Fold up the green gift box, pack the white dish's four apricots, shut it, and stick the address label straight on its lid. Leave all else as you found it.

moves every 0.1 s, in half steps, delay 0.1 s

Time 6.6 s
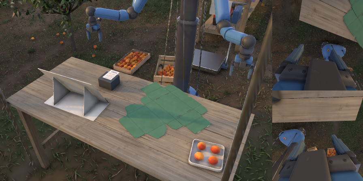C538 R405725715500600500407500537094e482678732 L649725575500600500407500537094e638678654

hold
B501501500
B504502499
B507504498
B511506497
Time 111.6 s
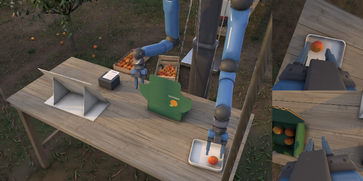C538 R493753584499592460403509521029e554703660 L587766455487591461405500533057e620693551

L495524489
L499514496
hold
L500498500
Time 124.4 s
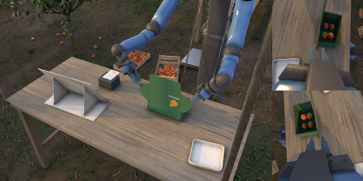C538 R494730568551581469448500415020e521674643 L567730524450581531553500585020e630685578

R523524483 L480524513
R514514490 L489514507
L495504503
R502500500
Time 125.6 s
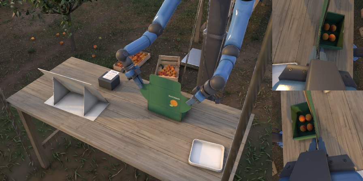C538 R498734565550581469447500415010e522674642 L563735526449581530553501585012e629686579

R500498500500500500497 L500498502500500500497
hold
R502500500 L500498500500498500500
R504500503500512502500 L501498504500488500500
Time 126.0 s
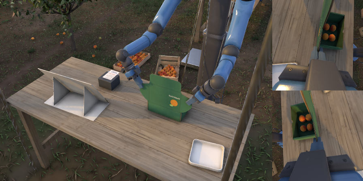C538 R498734565550581469448500415002e522674642 L563735526450581530552501585006e629686580

R507500505500524500500 L503498510500476500500
R513500510500532500505 L504498515502468500505
R515500510500536500500 L502498516502464500500
R515500510500538500500 L502498516500464500500
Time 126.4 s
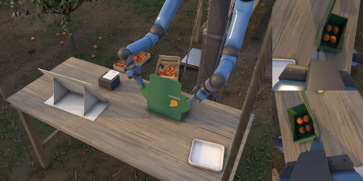C538 R499734566545581462435500424002e527682648 L564735527446581522538500592006e632691585

R517500508500538500500 L499500518500462502500
R517502508500538500500 L499500518500462502500
R517502506498536500500 L499500518500462502500
R519502507498536500500 L497500520498462502500
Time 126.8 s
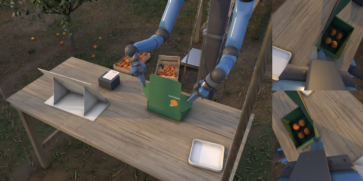C538 R502734569532581450416500446003e537692658 L564734530441581506510500599006e637697597

R519502507496538499500 L497502520497462504500
R519502507496538501500 L497502520497464504500
R519502507496536501500 L497502520497464504500
R520502505494536499500 L497502520497462504500
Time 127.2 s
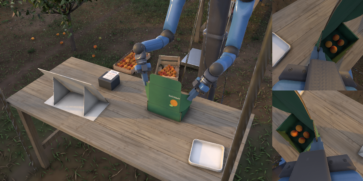C538 R505735571515580441404498473003e547698666 L564735534441580487481502598005e642701608

R520502505494536499500 L497502520497462506500
R520504505494536499500 L496504518495464505500
R520504503494538501500 L494506517497462506505
R520504503494536499500 L494506517497462506500
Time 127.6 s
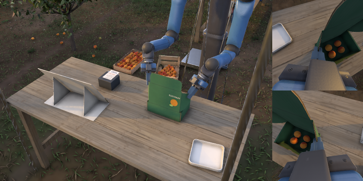C538 R509735572497577436400497501003e555702674 L564735538444577468454504589003e646703618

R518504501494536499500 L494506517497462506500
R518504501492536499500 L494506515497464508500
R518504501492536499500 L494506515497464508500
R520504503490534501500 L496508518497464510500
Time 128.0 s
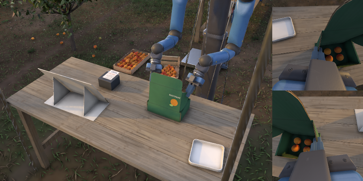C538 R513736572476573435406498533003e563704682 L562736542453573449428503570002e650704624

R520508505488534502500 L497510520494466511500
R519512509483530504500 L501514520488470514500
R518516515477522509500 L505518521481476518500
R515520520472514514500 L511524522477486519500
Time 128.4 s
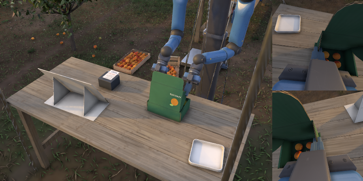C538 R517738573460566436415501553003e566704687 L562737546460565435415500552003e653704627

R513524520469506516500 L513526522473494518500
R510522518471502516500 L514528518473496516500
R508522515476502515500 L512526514475498517500
R504520513478502513500 L509524511480498513500
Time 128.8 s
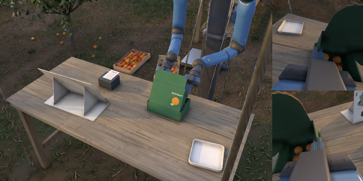C538 R520742577450545426418503557003e569704698 L564742551457544421412497547002e660704631

R503518508480502511500 L507522509482498512500
R503516506484502510500 L507520505484500510500
R503516506485502508500 L507520505486500510500
R503518508485502508500 L507520505486498510500
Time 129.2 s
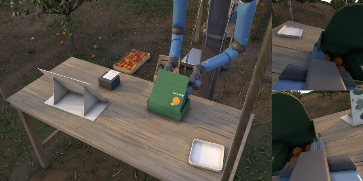C538 R522747580446526420418504557003e569704700 L565747553453526416412496548002e662704631

R503518508484502510500 L507522505484498510500
R503518506482502512500 L507522507484498510500
R504510503487500506500 L505514505489498509500
L504506501
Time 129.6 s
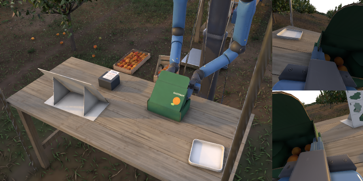C538 R523751581445512418417505556003e569704698 L566751555451511413413495548002e659704630

R500498500
hold
hold
hold
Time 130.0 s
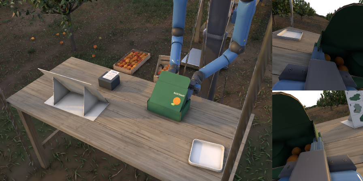C538 R523751581445511417417505556003e569704698 L566751555451510413413495548002e659704630

hold
R500494502
hold
hold
hold
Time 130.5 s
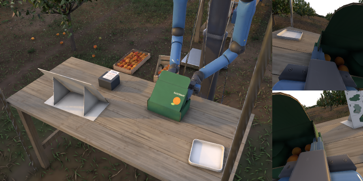C538 R523750582445511417417505556003e569704698 L566751555451510413413495548002e659704630

R500498500498500500521
hold
hold
hold
hold
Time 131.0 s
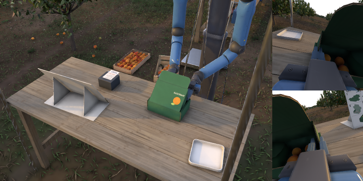C538 R523750582445510417417505556024e569704698 L566751555451510413413495548002e659704630

L502502498502500500500
R503500505
R510498518502500500500
R518494533504498503529
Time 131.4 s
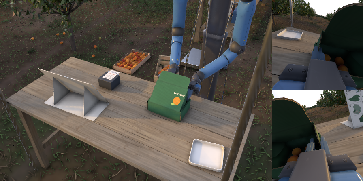C538 R523750582445510417417506556024e569704699 L566751555451510413413495549002e659704630

R523488550509494507500
R522480560517492510500
R511474554524492514500
R500470542528492516500
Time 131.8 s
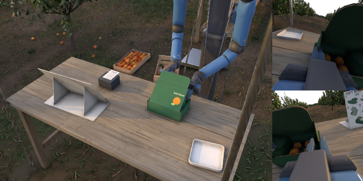C538 R527748592447514416415498553029e571702711 L566751555451510413413495549002e659704630

R496474530524492515500
R495478523520492513500
R495478523521494511500
R497478522521494511500
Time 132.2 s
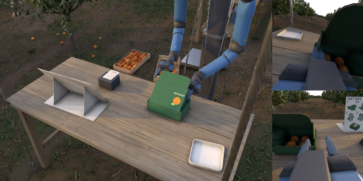C538 R527742600450524417413479545053e575699721 L566751555451510413413495549002e659704630

R498480518519494511500
R496480516519494511500
R496478514522492513500
R498476512524490514500
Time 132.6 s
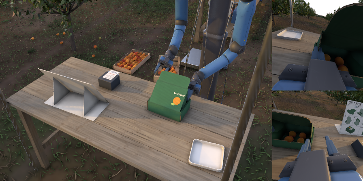C538 R526736605452534419414464536053e579697726 L566751555451510413413495549002e659704630

R499472508526488514500
R500468502528486516500
R503466494528484518500
R504464486528482518500
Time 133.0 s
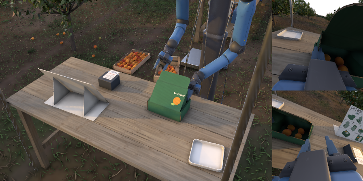C538 R526731607455543422416451522053e581696726 L566751555451510413413495549002e659704630

R505464480528482516500
R506464475528482516500
R508464473528482518500
R506464473528482518500
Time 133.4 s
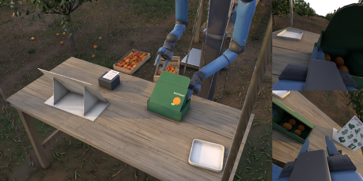C538 R527722602459555427423437496053e576700718 L566751555451510413413495549002e659704630

R506462471528480516500
R508464471528480516500
R511470465526482514500
R516476458526482514500
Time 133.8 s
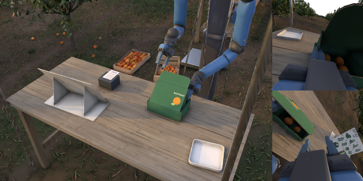C538 R528715597462564433433431473053e572703709 L566751555451510413413495549002e659704630

R526486447527480512500
R538502431527478510500
R546512420527478508500
R548514418525478508500
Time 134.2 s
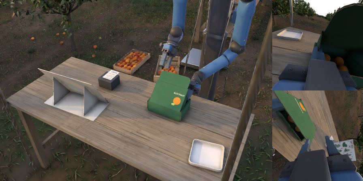C538 R535713582465574442447434447053e566704684 L566751555451510413413495548002e659704630

R542512429522480505500
R531510450516486504500
R518506470508492503500
R508502489502496500500
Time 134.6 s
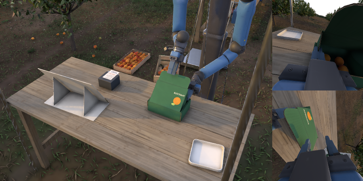C538 R544715569469581450457441432053e566702670 L566751555451510413413495549002e659704630

hold
hold
hold
R503510506
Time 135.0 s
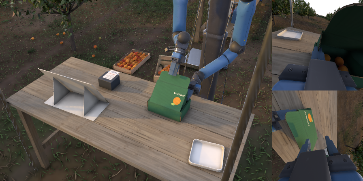C538 R544715568470581450458441431053e566702670 L566751555451510413413495548002e659704630

R506524515502500498500
R509536519506500497500
R510544518511500493500 L500500500
R507548511516500490500
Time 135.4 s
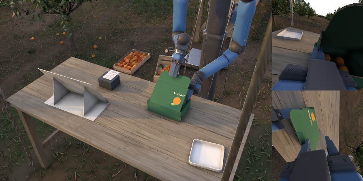C538 R545720571471582452457443430053e567702673 L566751555451510413413495548002e659704630

R503552505518500488500
R498550500518500490500
R497542495513500492500
R496526497507500495500
